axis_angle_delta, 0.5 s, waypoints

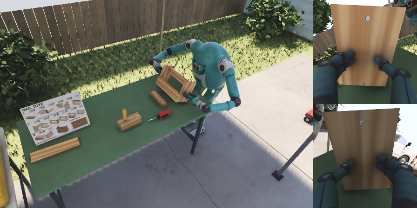R 428 -181 135, 2 100 0, 93 -2 38, 49, tips 0 -32 145, 12 35 146, -12 35 147. L 428 188 136, 1 -100 0, -92 -1 -38, 49, tips 0 31 145, 12 -35 147, -12 -35 147. Base. Camera 1527 1215 1359, -43 -59 -68, -83 55 5

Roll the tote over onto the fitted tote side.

right position: 1.3 1.5 -1.3; rotation: 0.01 1.00 0.04 19.3; gripper: 5.8; thumb: 0.0 -0.6 0.2; index: 0.0 0.5 0.2; middle: 0.0 0.1 0.0
left position: 0.7 -1.1 -1.1; rotation: -0.02 1.00 -0.05 19.6; gripper: 5.3; thumb: 0.0 0.5 0.1; index: 0.0 0.0 0.1; middle: 0.0 0.1 0.1
base: 0.0 0.0 0.0
